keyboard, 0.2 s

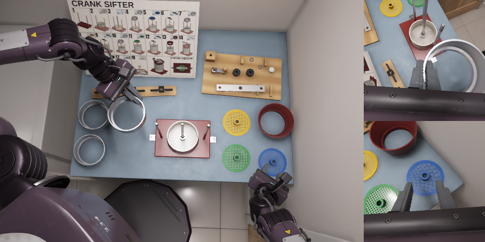R 292 1021 81, 37 75 54, 82 0 -57, 40. L -137 870 284, 49 82 -30, -53 0 -85, 4. Base. Camera 1109, 0 97 24, 100 0 0

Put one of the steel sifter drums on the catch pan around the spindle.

R> d11 f26 w8 i2 q8 l1 L> d37 r33 w5 x4
